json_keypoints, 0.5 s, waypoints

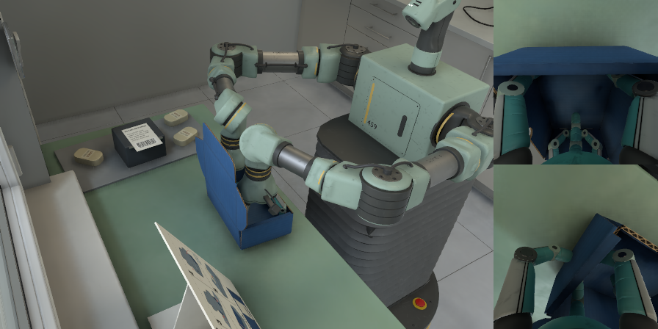R 485 -150 12, 0 0 -100, 12 99 0, 7, tips 0 -14 131, 7 8 130, -7 8 130. L 503 -2 29, -1 0 -100, 92 39 -1, 113, tips 0 60 147, 55 -34 150, -60 -34 148. Base. Camera 955 639 839, -43 -65 -63, -85 52 4
{"right": {"points": [484.7, -150.3, 131.5, 483.0, -164.1, 11.5, 486.3, -136.9, 11.5], "thumb": [0.0, -13.6, 131.0], "index": [7.5, 8.1, 130.0], "middle": [-6.5, 8.2, 130.5]}, "left": {"points": [503.9, -2.5, 149.0, 563.9, 23.7, 28.6, 442.0, -28.4, 29.5], "thumb": [0.0, 59.8, 147.2], "index": [54.8, -33.9, 149.7], "middle": [-59.7, -34.0, 147.9]}, "base": [0.0, 0.0, 0.000]}

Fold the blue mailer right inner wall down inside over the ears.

{"right": {"points": [483.8, -151.0, 129.8, 482.5, -161.3, 9.9, 485.0, -141.5, 9.8], "thumb": [0.0, -8.8, 129.0], "index": [5.0, 2.7, 127.5], "middle": [-4.3, 2.5, 128.0]}, "left": {"points": [454.2, -23.7, 221.8, 488.7, -25.8, 102.8, 427.0, -30.4, 101.1], "thumb": [0.0, 29.1, 143.1], "index": [20.5, -11.7, 145.1], "middle": [-19.3, -11.7, 144.3]}, "base": [0.5, 0.3, 0.000]}
